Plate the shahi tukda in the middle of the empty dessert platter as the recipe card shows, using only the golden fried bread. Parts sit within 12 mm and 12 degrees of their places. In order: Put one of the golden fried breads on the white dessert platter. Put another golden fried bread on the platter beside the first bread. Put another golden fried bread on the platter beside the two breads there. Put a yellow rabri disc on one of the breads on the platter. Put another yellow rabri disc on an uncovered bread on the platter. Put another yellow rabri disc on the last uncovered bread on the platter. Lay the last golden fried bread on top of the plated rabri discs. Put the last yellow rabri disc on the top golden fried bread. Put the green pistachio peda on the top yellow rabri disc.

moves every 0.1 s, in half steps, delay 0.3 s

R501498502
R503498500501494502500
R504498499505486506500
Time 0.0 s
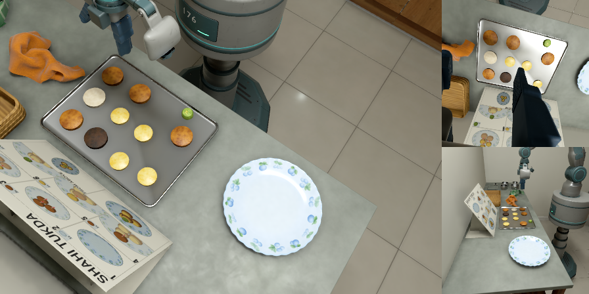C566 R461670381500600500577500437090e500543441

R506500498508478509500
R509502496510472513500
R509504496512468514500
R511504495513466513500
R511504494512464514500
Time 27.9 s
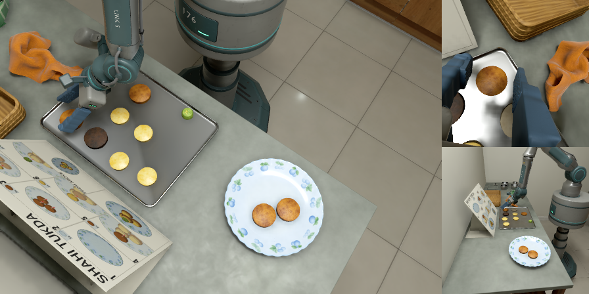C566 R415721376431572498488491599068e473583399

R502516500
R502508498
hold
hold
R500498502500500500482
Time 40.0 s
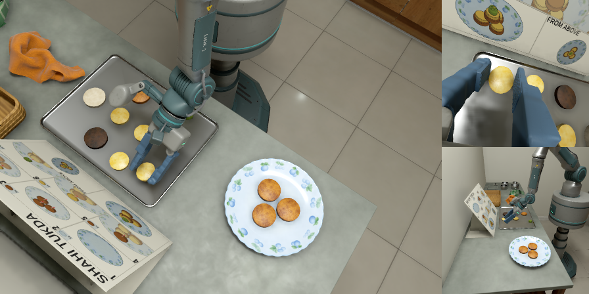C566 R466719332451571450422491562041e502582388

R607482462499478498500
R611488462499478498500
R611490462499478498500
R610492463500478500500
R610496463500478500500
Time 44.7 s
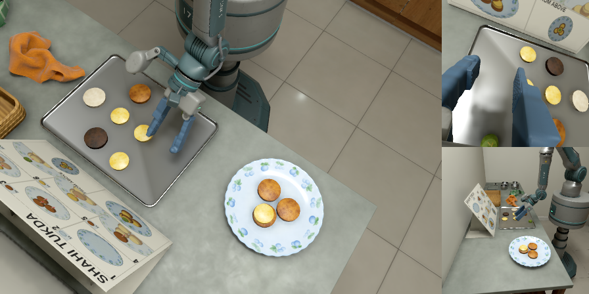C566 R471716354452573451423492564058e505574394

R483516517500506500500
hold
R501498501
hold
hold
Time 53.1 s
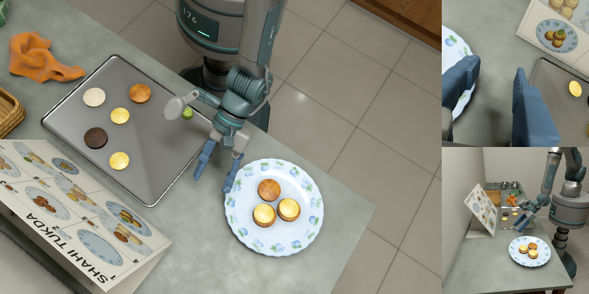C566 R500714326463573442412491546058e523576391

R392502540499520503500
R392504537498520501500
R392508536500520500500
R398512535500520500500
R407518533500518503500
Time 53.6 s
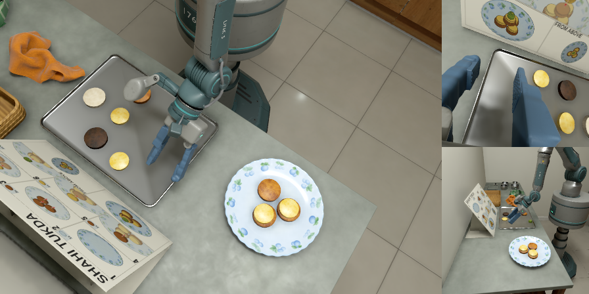C566 R473715335453573450421491561058e506576392

R432524527500514503500
R456524517501510502500
R481514509
hold
hold
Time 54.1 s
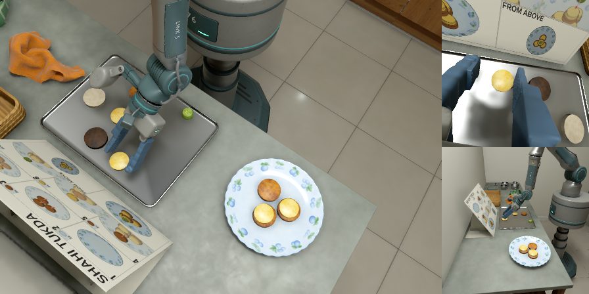C566 R448719343446572457431491572058e491581392

hold
hold
R501510501
R503522503497500500500
R503526503
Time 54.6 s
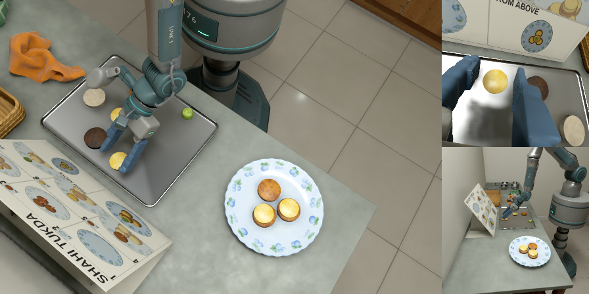C566 R446721344445572459433490574058e489583391

R501520501
R501512501
R503506500
R503500500
hold
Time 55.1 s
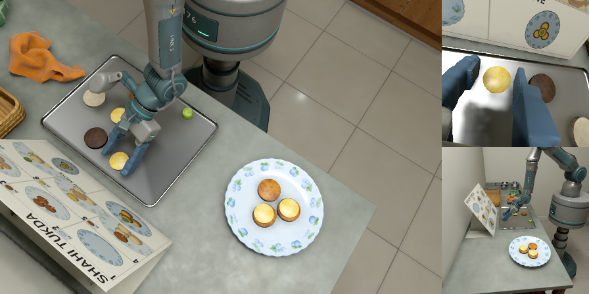C566 R446727343444572458433491574058e489587389

hold
R500498503500500500483
hold
hold
hold
hold
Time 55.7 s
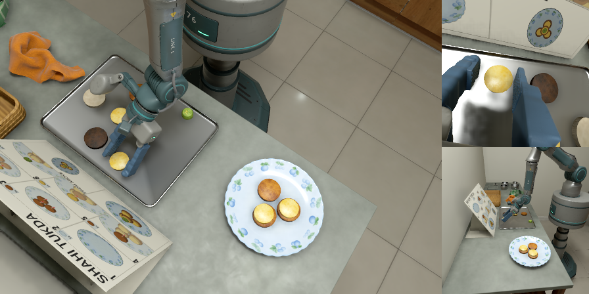C566 R447727343444572458433491574057e489588388

hold
R500492503
R500486503
R500472503
R500460503
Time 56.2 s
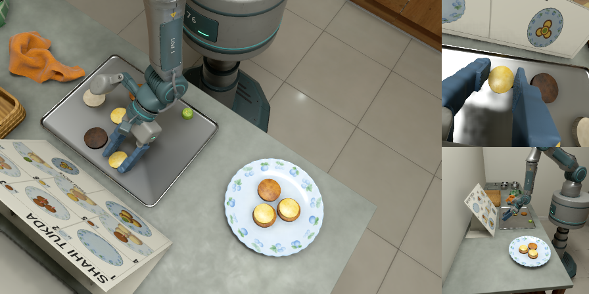C566 R447727343444572458433491574042e489588388

R500462503
R500476503
hold
hold
hold
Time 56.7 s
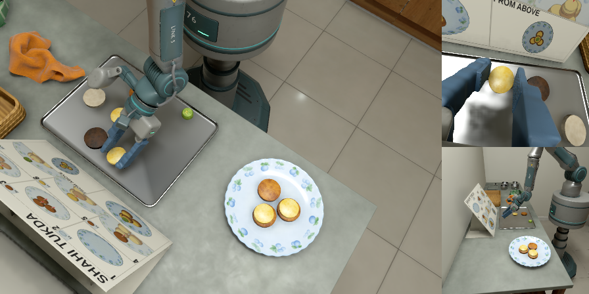C566 R447721343445572458433491574041e490582391

R513490499500498500500
R531480495500494500500
R561474487500488500500
R583476482500484500500
R601480476500480500500
R608484477500478500500
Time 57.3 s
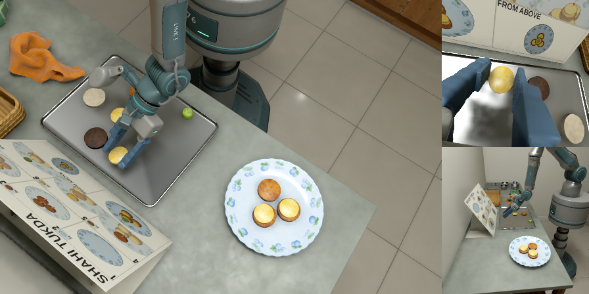C566 R450719343445572457432491573041e492580392

R609486476500476500500
R610488476499476498500
R610492476499476498500
R611494476499476498500
R611494476500476500500
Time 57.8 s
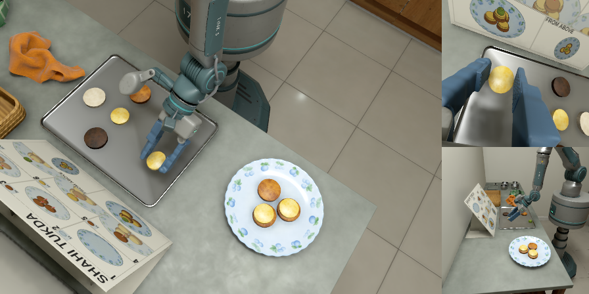C566 R474714337453572449421490560041e508576392

R611494477500476500500
R609496476499476498500
R611500477499478498500
R610502477499478498500
R611506479500478500500
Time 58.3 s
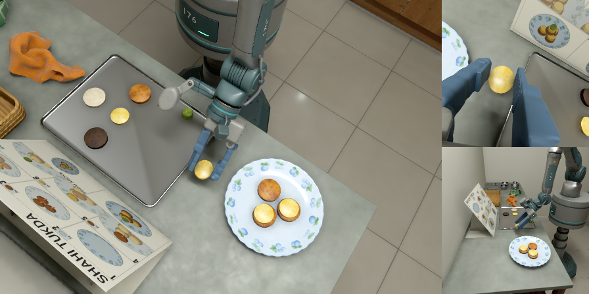C566 R503713331464572440410490542041e524575392

R604512479500478500500
R594520481500480498500
R571524487500486498500
R543524492500492498500
R520514498
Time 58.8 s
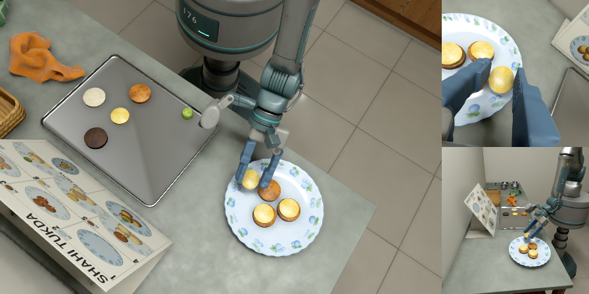C566 R530715324476572435404490525041e539578392

hold
R500498502500498500500
hold
hold
R498506504
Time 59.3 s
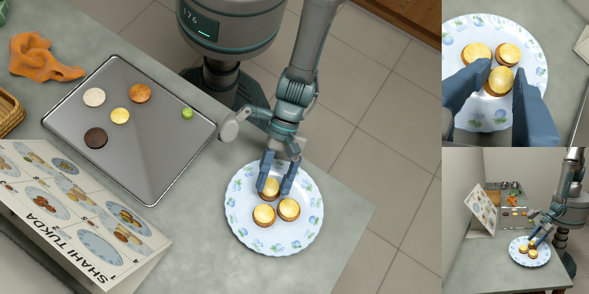C566 R541720322481572433402491518041e545582390

R498516504
R498520504
R500514502
R500506502
R500500502500500500513
